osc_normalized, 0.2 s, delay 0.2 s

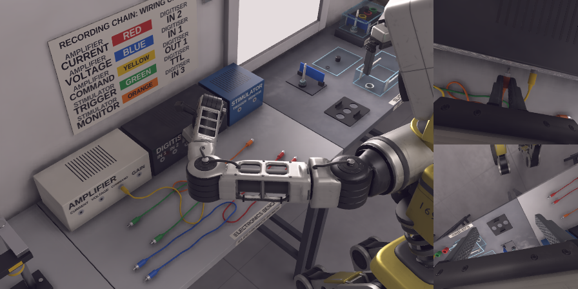R 340 -150 1088, 0 0 -100, 0 100 0, 110. L 531 348 838, 32 9 -94, 28 -96 0, 11. Base. Camera -405 785 1821, 64 -35 -69, -48 -88 0

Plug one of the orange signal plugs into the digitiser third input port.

[0.000, 0.000, 0.000, 0.000, 0.000, 0.000, -1.00, 0.047, 0.008, 0.003, 0.000, 0.000, 0.000, 1.00, 0.000, 0.000, 0.000]
